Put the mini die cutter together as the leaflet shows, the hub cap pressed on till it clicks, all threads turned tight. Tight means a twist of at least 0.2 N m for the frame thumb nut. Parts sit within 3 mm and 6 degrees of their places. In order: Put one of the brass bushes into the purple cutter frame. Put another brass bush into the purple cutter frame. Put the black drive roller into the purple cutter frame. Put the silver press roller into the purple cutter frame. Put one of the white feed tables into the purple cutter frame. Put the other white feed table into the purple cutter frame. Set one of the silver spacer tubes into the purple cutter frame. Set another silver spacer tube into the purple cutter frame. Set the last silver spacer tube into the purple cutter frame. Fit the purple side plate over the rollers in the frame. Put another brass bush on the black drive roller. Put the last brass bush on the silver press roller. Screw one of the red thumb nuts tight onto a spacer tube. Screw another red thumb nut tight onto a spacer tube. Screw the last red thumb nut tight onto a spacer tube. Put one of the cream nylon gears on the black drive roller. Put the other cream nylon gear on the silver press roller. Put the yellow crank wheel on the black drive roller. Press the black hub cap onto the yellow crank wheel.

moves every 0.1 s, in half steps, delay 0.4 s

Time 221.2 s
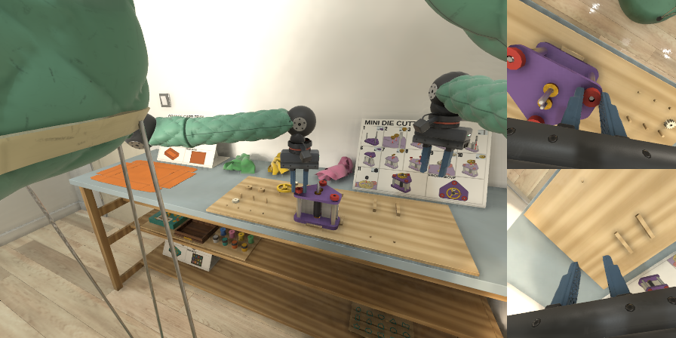C520 R620568406500600500443500582034e590520283 L531586422500600500405500532023e406534441

L498494500500622498500
L498494500502624498500
L498494500502622498500
L498494500500620500500e530440524
L498494500500620500500
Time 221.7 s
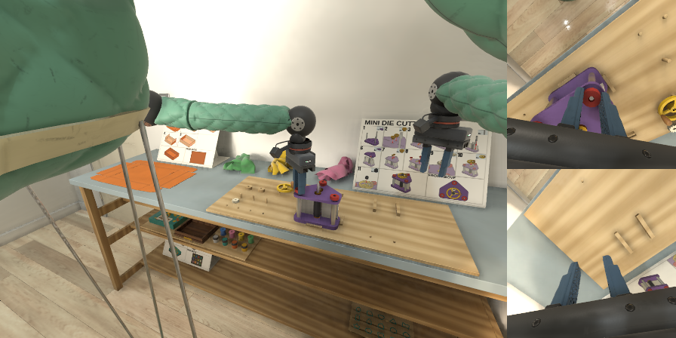C520 R620569406500600500443500582034e590520283 L531586422500600499486501599023e409518454

L498494500500620498500
L498494500500618498500e529450516
L498494500500618498500
L498494500502614498500
L498494500502618498500
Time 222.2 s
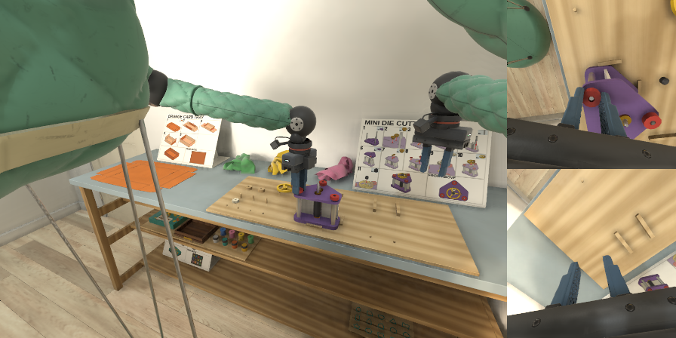C520 R620568406500600500443500582034e590520283 L531586422500600499581500558023e414503462

L498494500500616498500e531452508
L498494500500616498500
L498494500500616498500
L498494500500614498500
L498494500500588498510
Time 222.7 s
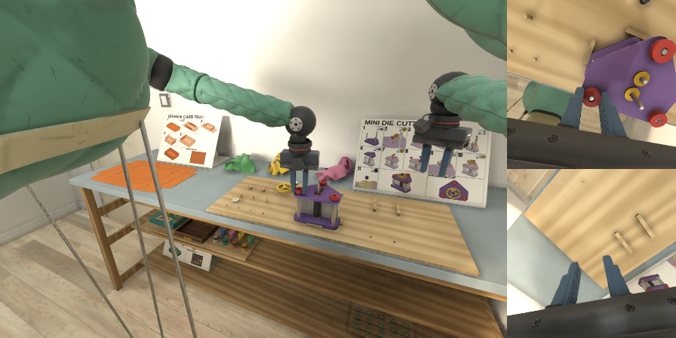C520 R620568406500600500443500582034e590520283 L531586422500600499590500457023e419491466

L498494500500546498500
hold
hold
hold
hold
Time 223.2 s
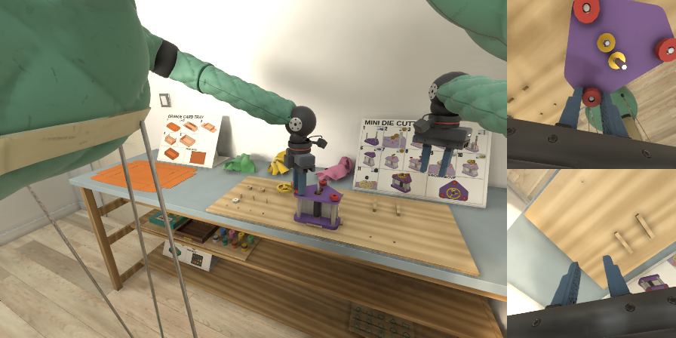C520 R620568406500600500443500582034e590520283 L531586423500600500520500402033e424481468

L498498500500452500500e506520491
L498498500500406500500
L496498497500388500500
L496496499500386500500e490542488
L496498497500384500500
L498498500500384500500
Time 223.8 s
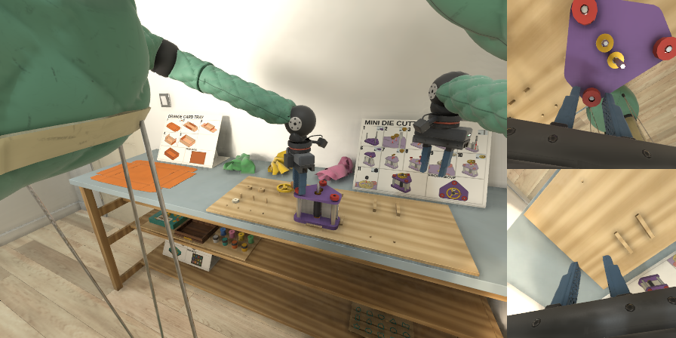C520 R620568406500600500443500582034e590520283 L531585423500600500531500405033e423481468

L498498498500384500500
L498498500500384500500e494546480
L496498499500386500500
L496498499500386500500
L496498497500386500500
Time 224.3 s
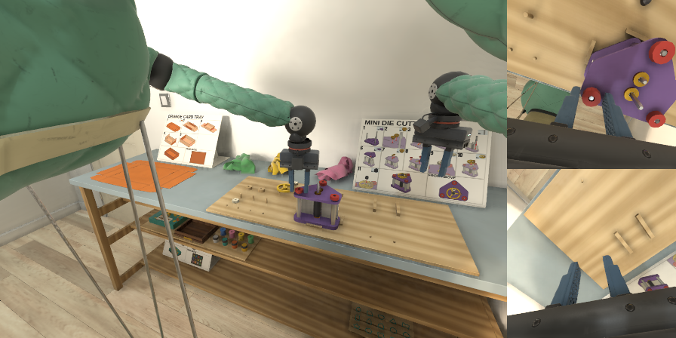C520 R620568406500600500443500582034e590520283 L531586422500600499598500478033e418492466

L498496498500380500500e495552473
L498496498500378500500
L498496500500378500500
L496498499500378500500
L496498499500382500500e496554460
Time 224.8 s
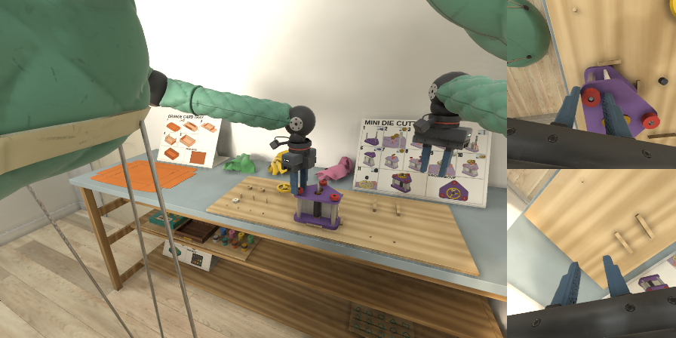C520 R620568406500600500443500582034e590520283 L531586423500600499567500575033e413505461

L496500497500382500500
L498498498500380500500
L498498498500382500500e502558449
L498498500500380500500
L498498500500380500500e505556444
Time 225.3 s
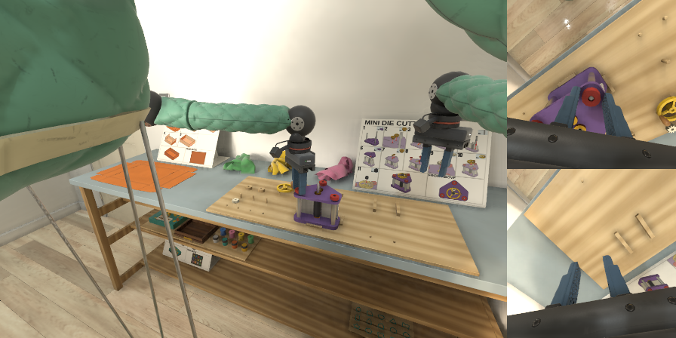C520 R620568406500600500443500582034e590520283 L531585423501600500463501593033e408519453

L496498497502380500500
L498496498502380500500
L496498497500378500500e513554427
L498498498500380500500
L498498500502382500500
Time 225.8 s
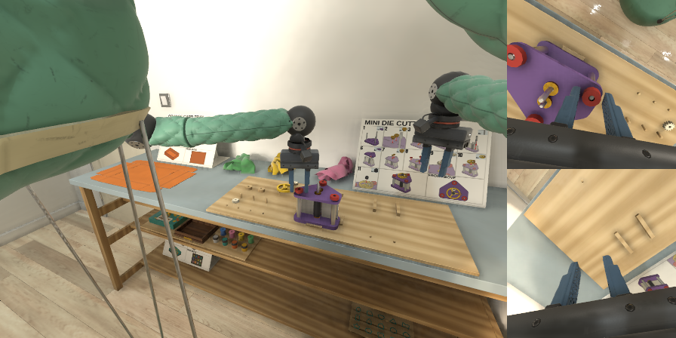C520 R620568406500600500443500582034e590520283 L531586423500600499400500508033e405535440

L496498497502406500467e519536435
L496498499502452500500
hold
hold
hold
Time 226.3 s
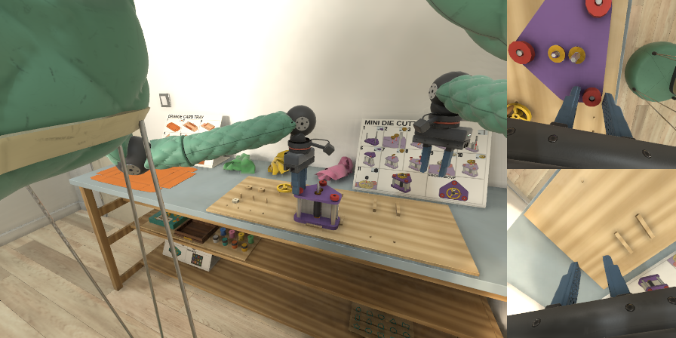C520 R620568406500600500443500582034e590520283 L531585422500600499448499415033e406551420

hold
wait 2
L500498500500550498500
L500498500500600498500e504452572
L498498500500620500500
L498498500500622500500e508438581
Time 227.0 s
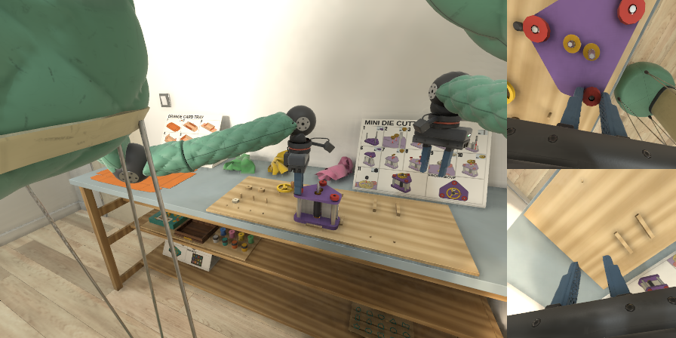C520 R620568406500600500443500582034e590520283 L531585422500600500467500405024e406553416

L498498500502624498500
L498498502502622498500e512436570
L498498502502622500500
L498498502502624500500e518432561
L498498500500622498500
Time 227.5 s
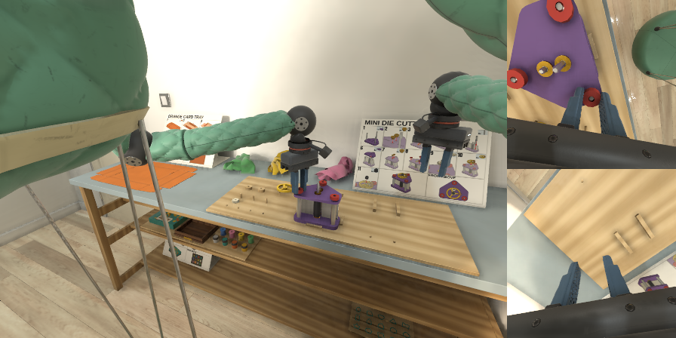C520 R620568407500600500443500582034e590520283 L531586422500600499410500456023e405543431

L498498500500620498500
L498498500500620498500e524436544
L498498500500624498500
L498498500502624498500
L498498500502624498500
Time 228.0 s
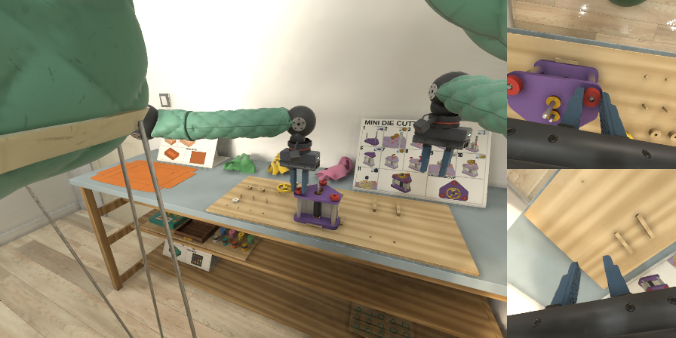C520 R620568406500600500443500582034e590520283 L531586422500600499421500561023e407527448

L498498500500622498500e529442528
L498498500500622498500
L498498500500620498500
L498498500502618498500
L498498500502618498500e532450515
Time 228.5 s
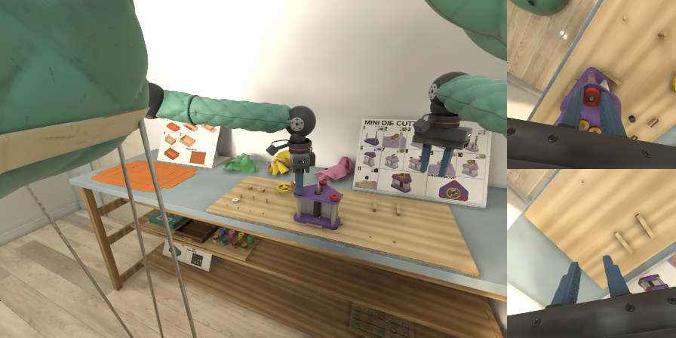C520 R620568406500600500443500582034e590520283 L531586422500600500519500598023e411511458

L498498500500616498500
L498498500500616498500
L498498500502616498500
L498498500502614498500e530458504
L498498500500612498500
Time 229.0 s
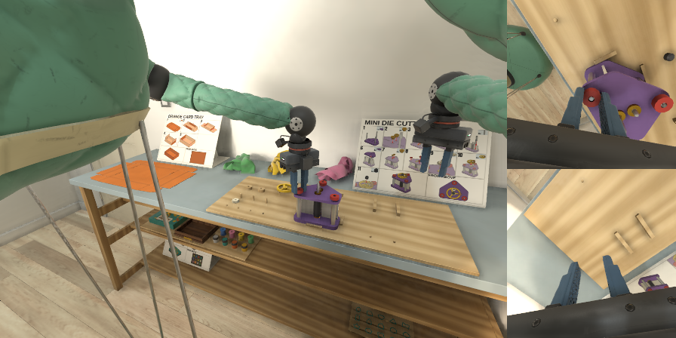C520 R620568406500600500443500582034e590520283 L531586422500600499596500529023e416497464

L498498500500616498500
L498498500500614498500e528466502
L498498500500588498510
L498498500500546498500
hold
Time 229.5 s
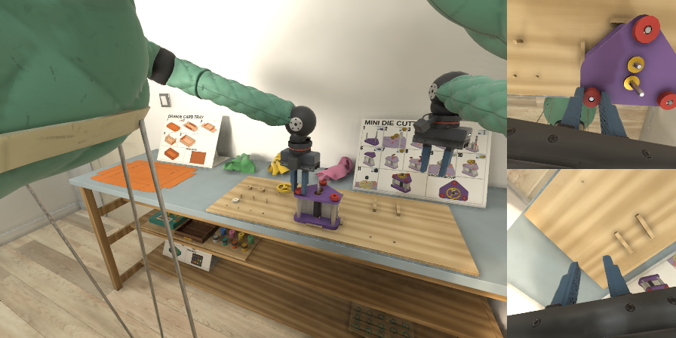C520 R620568406500600500443500582034e590520283 L531586422500600499572500431023e421485467

L496496499
L496494497500500500500
hold
hold
L498498500
